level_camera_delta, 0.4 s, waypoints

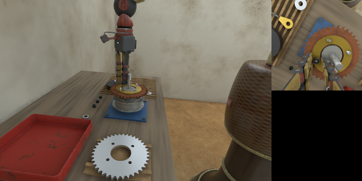R -40 224 629, 0 100 -1, 47 -1 -88, 22. Camera 356, 2 40 92, 100 -6 0

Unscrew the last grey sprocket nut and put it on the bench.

R500500500500527500487
